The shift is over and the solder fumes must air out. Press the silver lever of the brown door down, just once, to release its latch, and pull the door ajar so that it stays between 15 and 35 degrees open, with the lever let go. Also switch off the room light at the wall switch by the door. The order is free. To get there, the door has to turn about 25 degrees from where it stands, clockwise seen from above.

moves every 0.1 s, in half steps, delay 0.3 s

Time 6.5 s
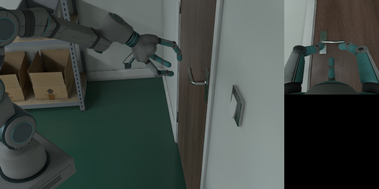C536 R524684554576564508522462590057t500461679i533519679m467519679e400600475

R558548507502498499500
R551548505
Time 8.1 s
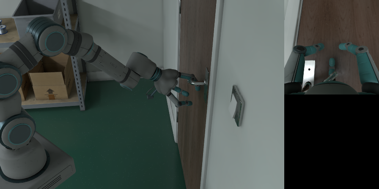C536 R543729559577564509521462590060t500462679i533519679m464523679e424620493

Rm505492499
hold
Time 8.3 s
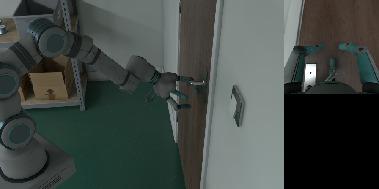C536 R541731558577564509521462590059t500462679i533519679m465523679e423621492

Rm505492499
R493512492503502503500
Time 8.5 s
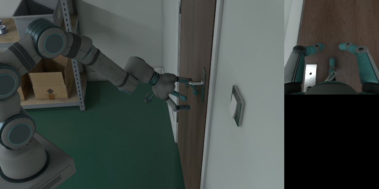C536 R540731558577563509521462590058t500462679i533519679m466522679e423621492

R481510494503504503500m504493499
R467508497503504501500m504493499
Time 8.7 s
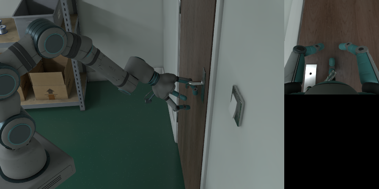C536 R541731558577563509521462590057t500462679i533519679m467521679e423621492

R458504500502504499500m504493499
R451498505502504499500
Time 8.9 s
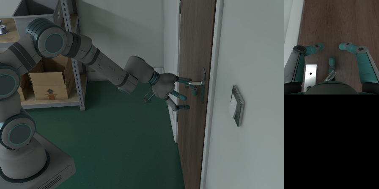C536 R539731558576564508522463590057t500461679i533519679m467520679e423620493

R448494508503506501500
R440490511503506501500
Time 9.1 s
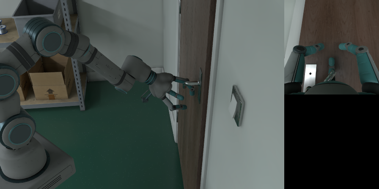C536 R535730559576564507523463590056t500461679i533519679m467518679e420619492

R435488513502506499500m503496500
R425484516502508499500
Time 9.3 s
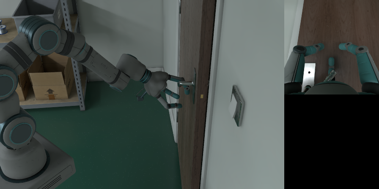C536 R529729560576564506524463589056t500461679i533519679m468517679e417617492

R419482518502508499500m503497500
R414480520500508500500m503498499
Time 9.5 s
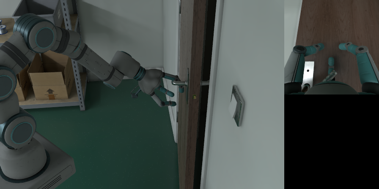C536 R523727562577564505526462589056t500461679i533519679m468517679e414615492

R410482522500510500500
R413484523500510500500m502499499
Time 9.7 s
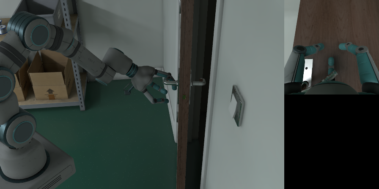C536 R514724564577564503528462588056t500461679i533519679m467517679e410613492

R418488521500508500500
R426490520500508500500
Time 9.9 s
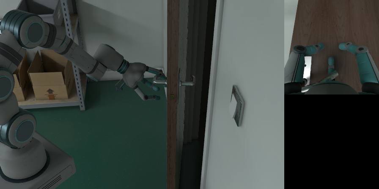C536 R505721567577564501531462587055t500461679i533519679m468517679e406612492

R435494519501508502500m501499500
R442496517501506502500m500499500
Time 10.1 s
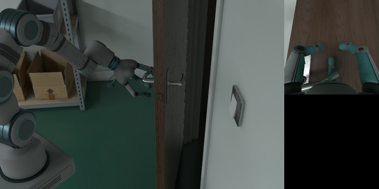C536 R496720570577564499533461586055t500461679i533519679m468517678e403611492

R450496516498506501500m500499500
R458496513m500499500
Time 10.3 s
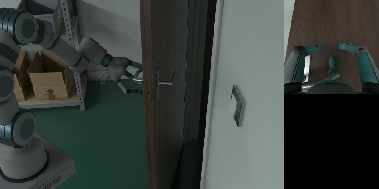C536 R489719572577564497536461585055t500461679i533519679m468518678e400610493

R464494513500504500500m501500500
R474494509m501500500
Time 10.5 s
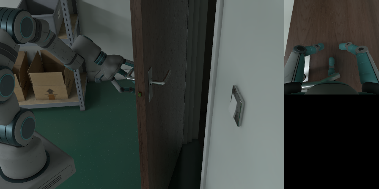C536 R483718574577564495537462584056t500461679i533519679m468518679e399610494

R479496506501502502500
R486492503m500501500
